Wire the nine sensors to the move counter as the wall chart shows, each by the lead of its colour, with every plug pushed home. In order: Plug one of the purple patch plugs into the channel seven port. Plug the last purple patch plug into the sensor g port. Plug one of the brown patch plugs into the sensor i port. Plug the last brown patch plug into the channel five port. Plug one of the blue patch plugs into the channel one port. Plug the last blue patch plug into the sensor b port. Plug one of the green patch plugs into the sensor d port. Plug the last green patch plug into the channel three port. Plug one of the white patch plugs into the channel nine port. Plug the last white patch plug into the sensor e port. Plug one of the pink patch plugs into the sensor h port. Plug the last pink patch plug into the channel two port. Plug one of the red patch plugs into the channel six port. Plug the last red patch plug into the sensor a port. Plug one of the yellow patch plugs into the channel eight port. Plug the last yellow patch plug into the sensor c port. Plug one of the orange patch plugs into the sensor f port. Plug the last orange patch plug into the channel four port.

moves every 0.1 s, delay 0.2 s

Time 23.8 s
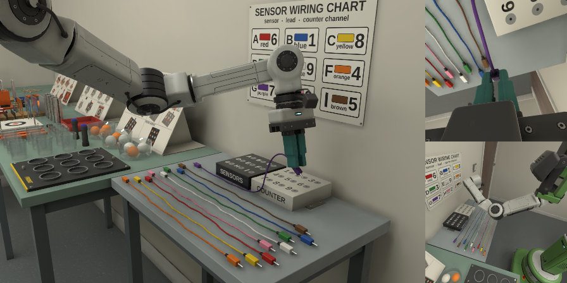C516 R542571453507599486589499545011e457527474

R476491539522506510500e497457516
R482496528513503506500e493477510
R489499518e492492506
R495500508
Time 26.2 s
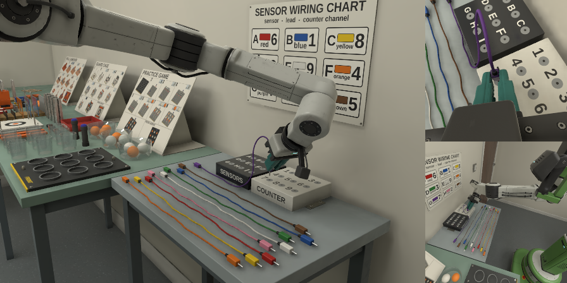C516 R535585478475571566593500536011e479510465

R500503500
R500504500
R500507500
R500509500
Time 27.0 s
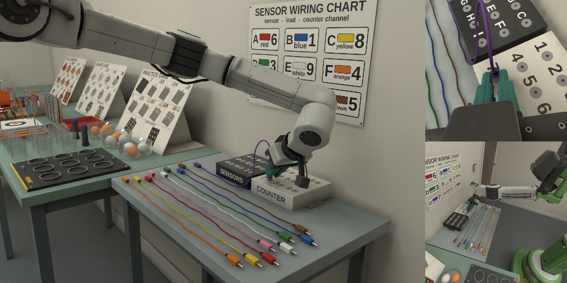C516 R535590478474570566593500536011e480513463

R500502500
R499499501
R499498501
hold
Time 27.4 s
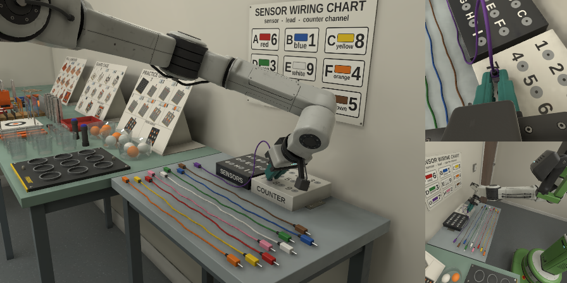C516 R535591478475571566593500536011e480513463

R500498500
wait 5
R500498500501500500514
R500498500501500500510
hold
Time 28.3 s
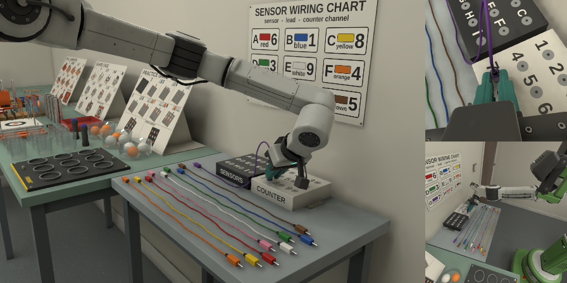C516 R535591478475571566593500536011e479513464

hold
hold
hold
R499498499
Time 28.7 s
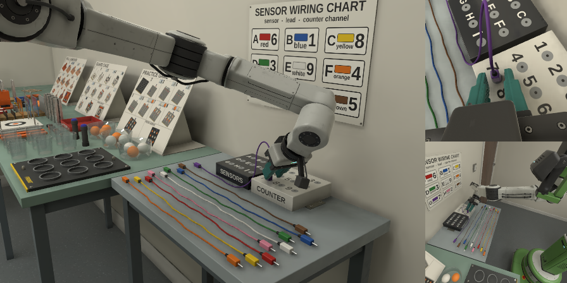C516 R535590478475571566593500536021e479513463

R500490496
R500479495499501500500e500486505
R497467495497506499500e491475516
R493462499494512499500e477470527
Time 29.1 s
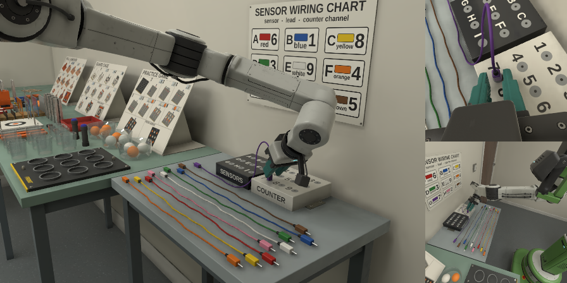C516 R535584477476571566594500534021e479510465

R490469503489520498500e462473535
R488478507485527498500e450475538
R485483511483530499500
R484486513483530501500
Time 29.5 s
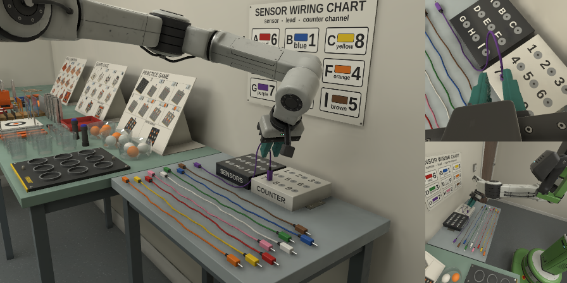C516 R532573478495581559600500508021e465498478

R483489515483530503500e440501524
R482491518484531504500e439518518
R480493521484531506500e448522511
R479496522485530508500e460510507
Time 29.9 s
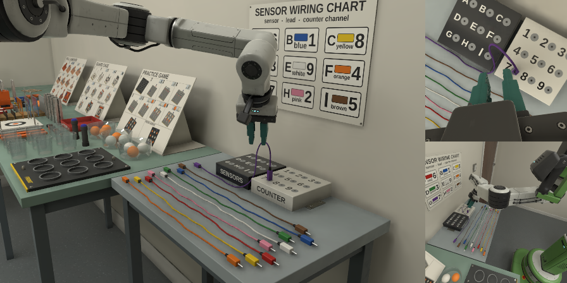C516 R524568484513593536593501464021e440498489

R478498523487530509500
R477500524488531511500
R478501525489531512500
R478503526490531513500
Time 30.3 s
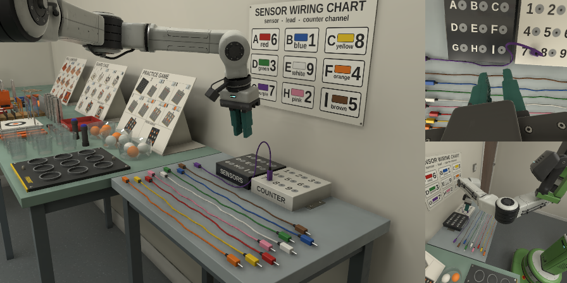C516 R515567494510599510568501427021e427501491

R478505527492531514500
R478507527494531516500
R478509527496530516500
R479510526498530516500
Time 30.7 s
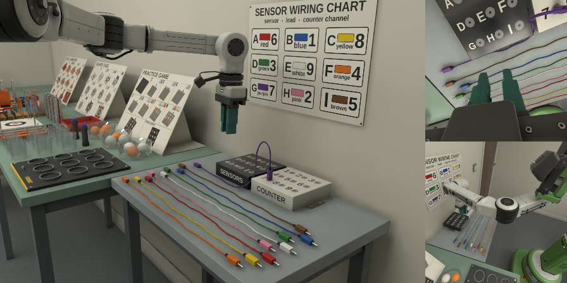C516 R504570507488599497524500403021e431501490

R479511526500531517500
R481513525502531517500
R482514524503531517500
R483515523505531516500
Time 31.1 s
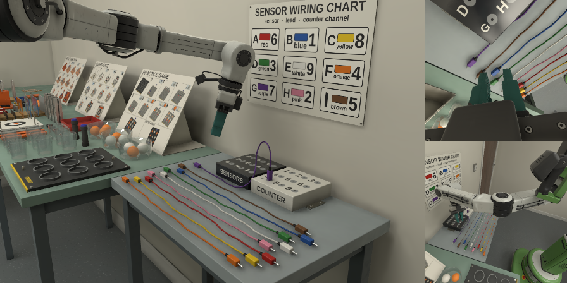C516 R497574517467594505485500401021e440500489

R485517521507531515500e508498498
R486518519509531514500e502500499
R488518517510531513500
R490519515511529512500
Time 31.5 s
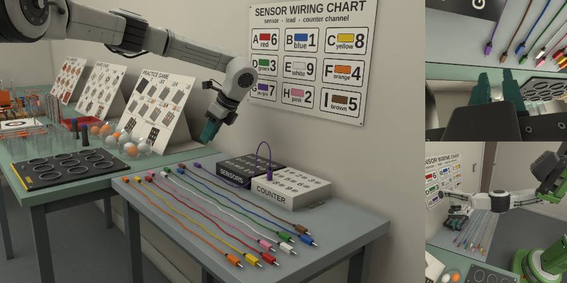C516 R490581526455584531443500418021e443500488

R492522512510523509500
R494522509507517506500
R496520506
R498515502501503500500
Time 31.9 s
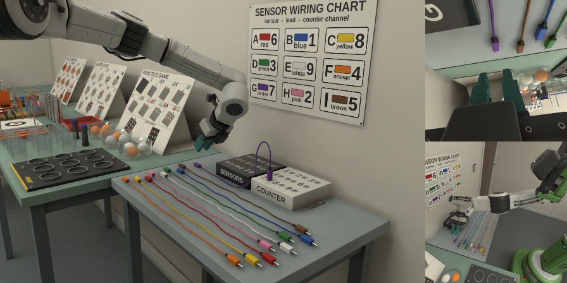C516 R486592532460571558417499444021e442502487

R500508500
hold
R500500500
hold
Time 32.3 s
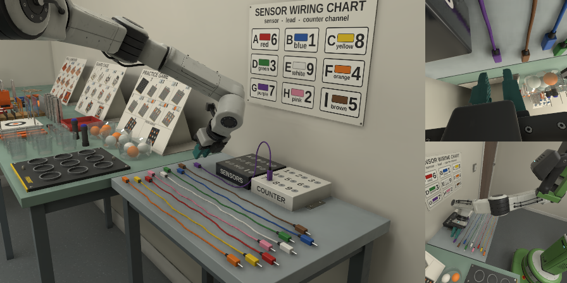C516 R486595532461571559417500445021e443505487

hold
hold
R497505499500499500497
R495511498500498500507
R496514498
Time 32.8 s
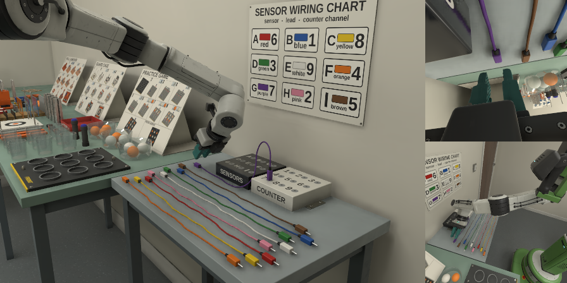C516 R485596532460571558417500444021e442505487

R499513499
R500511500
R500507500
R500503500
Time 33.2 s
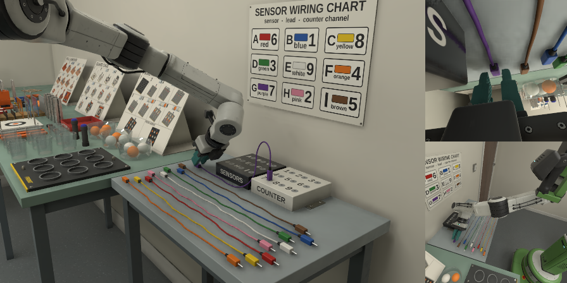C516 R485601532460571558418500443018e443510486

hold
hold
R500499500500500500482
hold
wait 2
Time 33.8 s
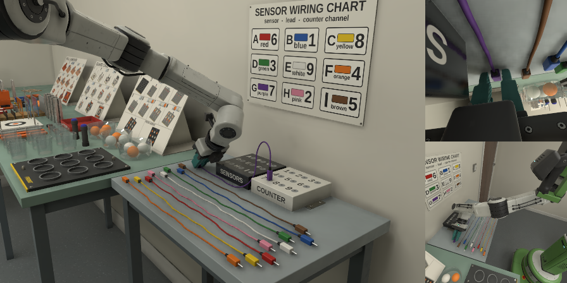C516 R485602532460571558418500443018e443510485

hold
hold
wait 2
R500492500e499491502
R501482499497499498500e494484506
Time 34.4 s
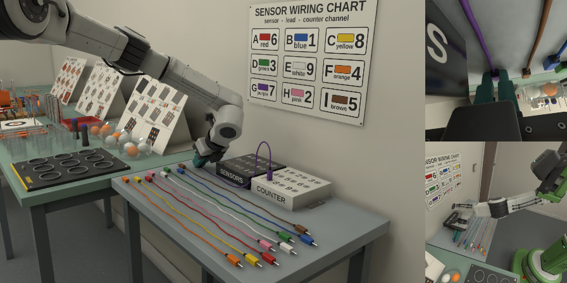C516 R485602532460571558418500443011e443510485

R503467497491497493500e481475511
R505456494484494488500e465477512
R509450490479493484500e459489510
R513452486477492482500e462500506
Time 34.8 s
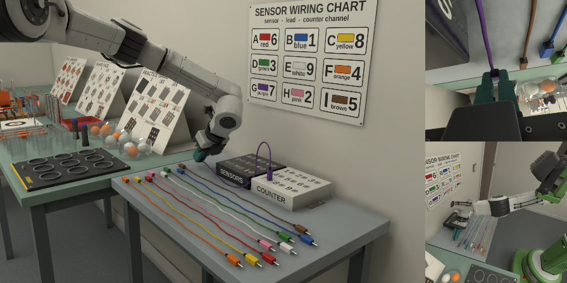C516 R486592531463578551419501441011e436501489

R516459481477491481500
R519465476478491479500
R521473472478492478500
R522480471479492478500
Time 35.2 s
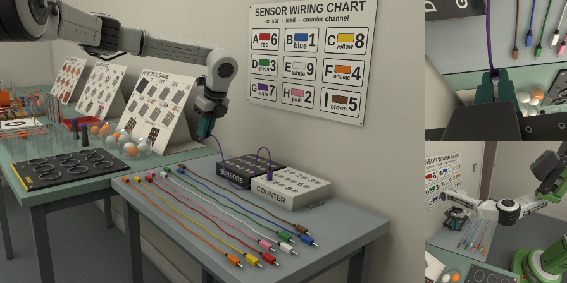C516 R493572522486598515428500430011e422502491

R521487472481492480500
R518492475484493483500e487521496
R515497480491496489500e493514497
R511499486
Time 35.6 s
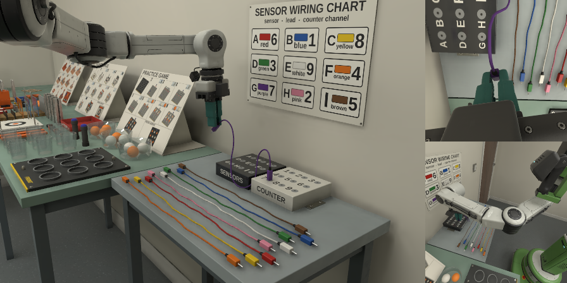C516 R500566512512599490436500423011e415510490

R506500491499500499500
hold
hold
hold
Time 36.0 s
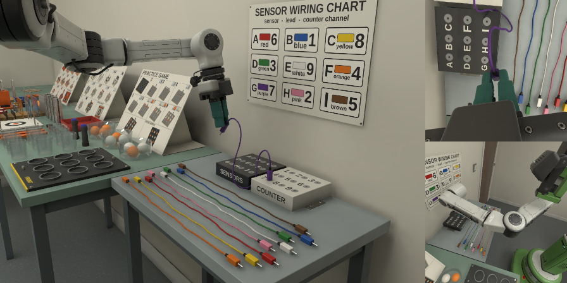C516 R504565507519597485438500422011e415512489

R503499502498500497500
R507499505495500494500
R510500507492500490500
R511500507491500488500
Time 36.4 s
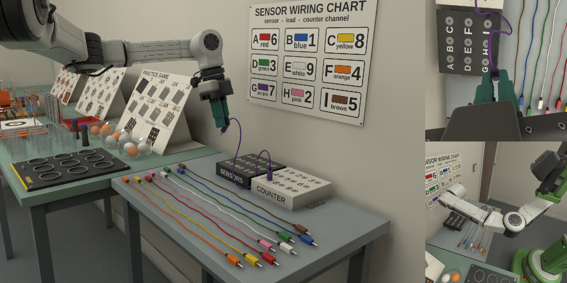C516 R505565508523596481437500422011e415513489

R509503507490500487500
R507506506490500486500
R504510505489499486500
R502513504489499486500
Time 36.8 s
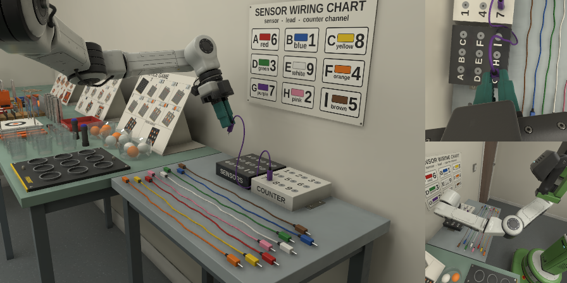C516 R509566511539586468437500422011e416522486

R501517503491500488500
R500522503492500490500e504518491
R500526502495500494500e505514492
R500528501e506511494
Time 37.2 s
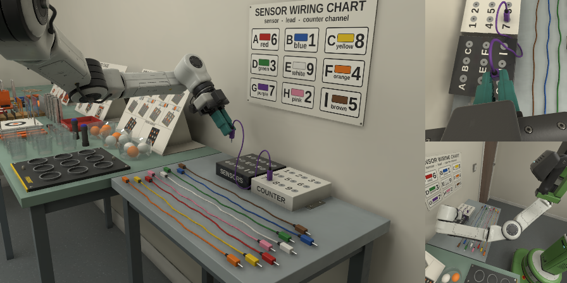C516 R510574512554572457437500422011e417531482

R500524499
R500519500
R500513500
R500510500
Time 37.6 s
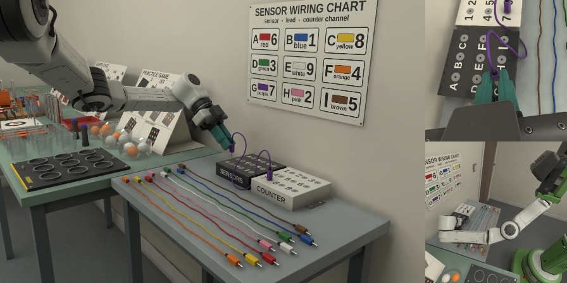C516 R510584513555570455437500422011e420535480

R500505500
R500503500
R500503500
R500505499
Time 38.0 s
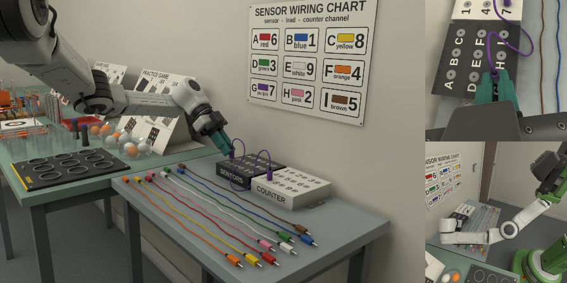C516 R510587513555571456437500422011e421536480

R500507499
R500509500
R500511500
R500511500
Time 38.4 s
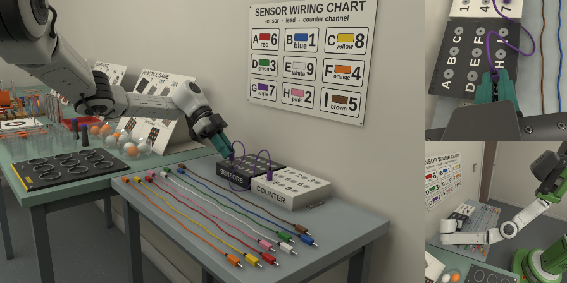C516 R510590513555570455437500422011e422537479

R500510500
hold
R500502500
R500498500
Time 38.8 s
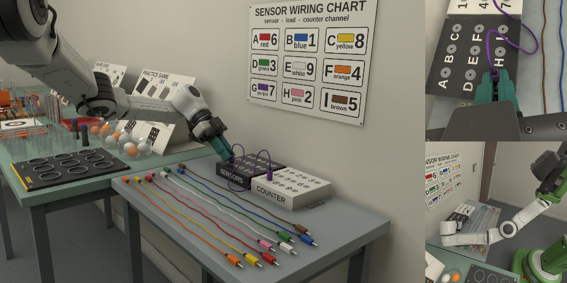C516 R510591513556570455437500422011e423537479

hold
hold
R500498500500500500514
R500498500500500500510
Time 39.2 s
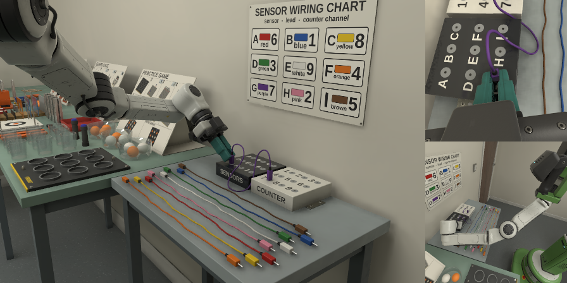C516 R510591513555571456437500422011e422537479

hold
hold
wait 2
R499499500
R497491502
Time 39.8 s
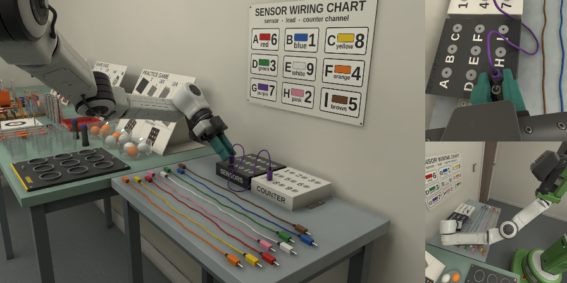C516 R510591513555571456437500422021e422537479

R493482505
R485470510503501504500e484482510
R479463513508502509500e480472515
R475467514514503516500e482464517
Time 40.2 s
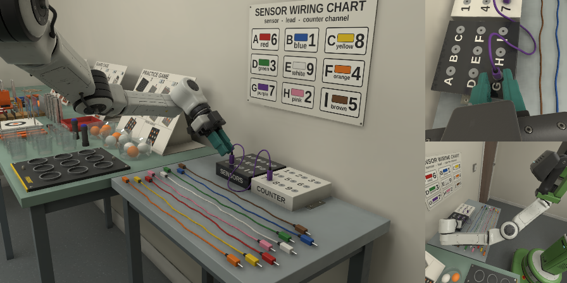C516 R506581516552574458437500422021e418534481

R475477513519504523500e488459516
R475486513522504526500e495458515
R475492512523504526500e499461512
R475498511523505525500e504465510
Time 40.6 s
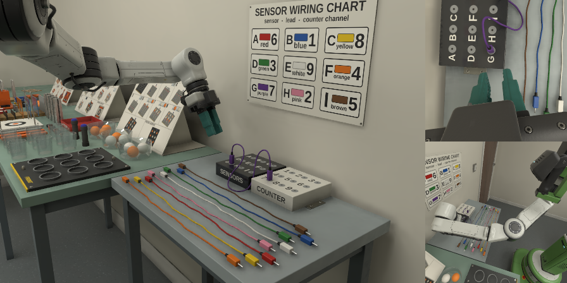C516 R496573521527593477433500425021e413517488

R475503510524505525500
R476507510524505525500
R477509509525505525500
R479513508525504524500
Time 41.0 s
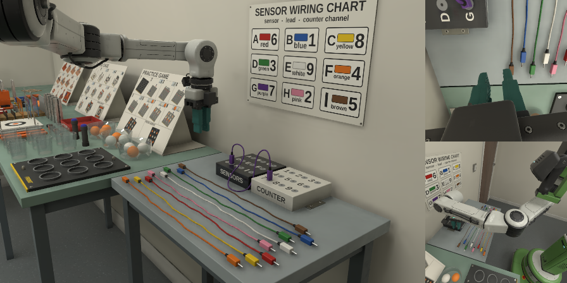C516 R486574525490599511428500430021e415505491

R480517507525504523500
R483521506526505523500
R486523505526505523500
R490525503522504519500
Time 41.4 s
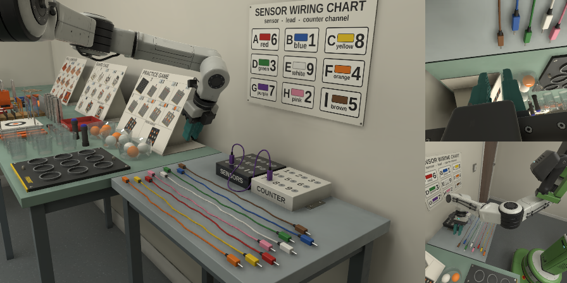C516 R476582529458575551423500436021e425502491

R493526501517503514500
R496524500510501508500
R498519499
R499510500
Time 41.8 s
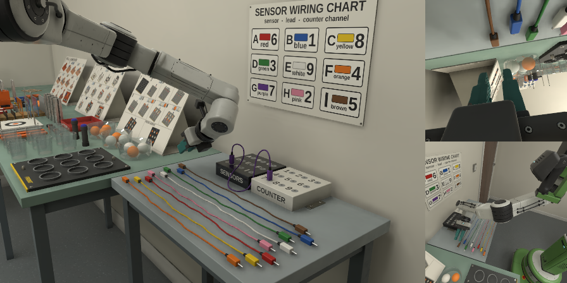C516 R474592530448554566421500438021e437510488

hold
hold
R500500499
hold
R498503500500501500497
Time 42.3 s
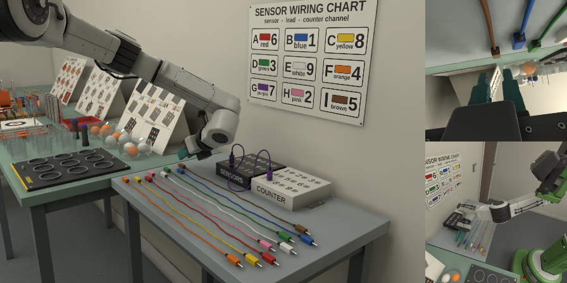C516 R474594530448555566421500438021e438512487

R495508500500502500500
R495513500500502500507
R497515500
R499513499
R500509499
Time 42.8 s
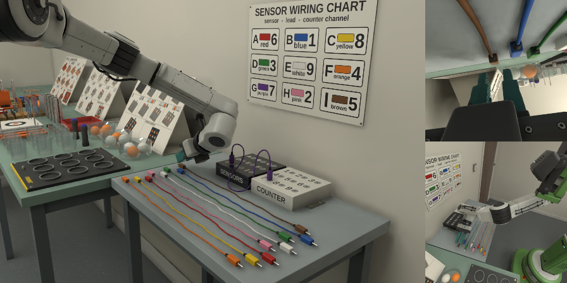C516 R472598530450555567420500440018e437515486

R500504500
R500502500
hold
R500500500500501500482
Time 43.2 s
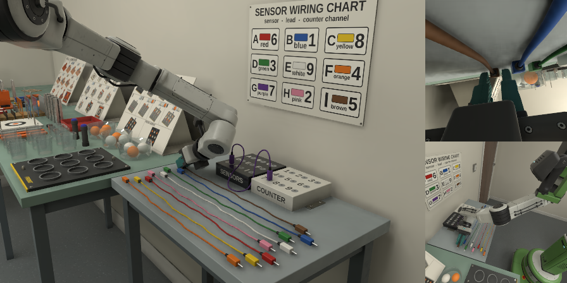C516 R472602530450555567420500440018e437517486

hold
R500499500500500500500
hold
hold
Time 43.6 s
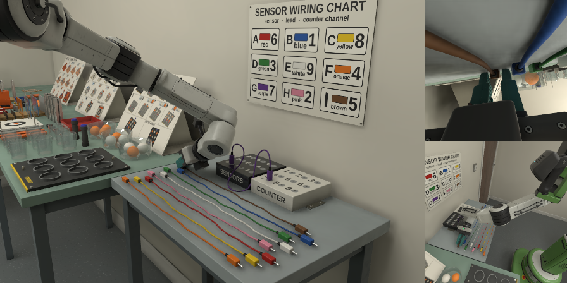C516 R472602530450555568419500441018e437517486

hold
hold
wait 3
R500491499499500499500
R502479498496500497500
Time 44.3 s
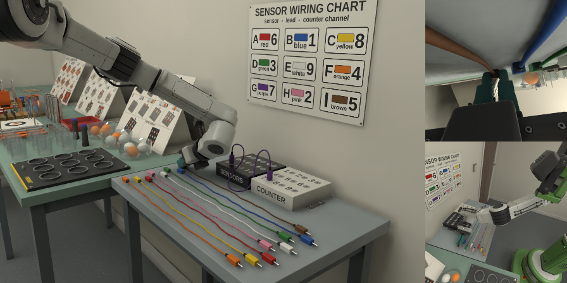C516 R472602530450555567419500441011e437517486

R508464493488500491500
R516454486480500485500
R526450478474500482500
R535453470472500480500
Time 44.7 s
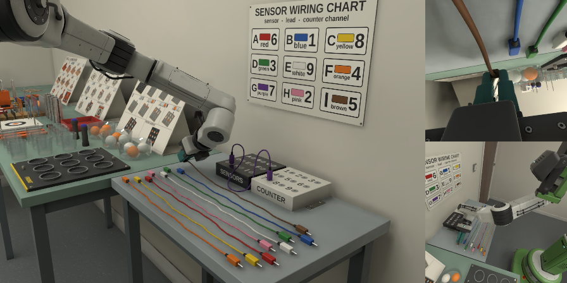C516 R474591528456566560419500441011e428506490

R543459463471500479500
R548466458471500478500
R550474457471499478500
R549481458471500479500
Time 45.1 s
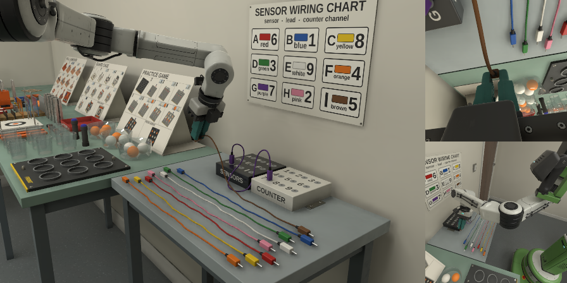C516 R493571512484596523419500441011e421503491

R543489463473500481500
R535494470478500483500e506524494
R525498478486500489500e507515496
R517500486
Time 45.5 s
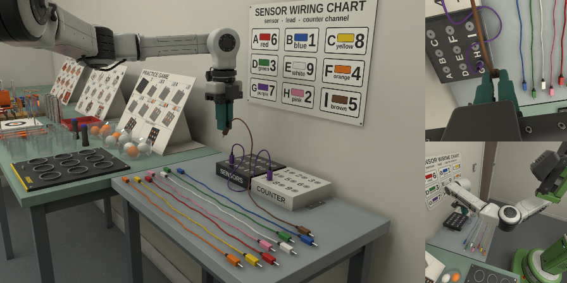C516 R510565497510598485419500441011e423512489

R508501492
R502500497
hold
hold
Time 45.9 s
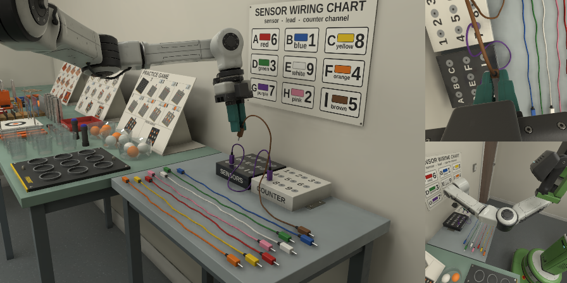C516 R515565493514597481419500441011e426514488

hold
hold
R507499501497500498500
R515500502493500495500
R518505504489500492500
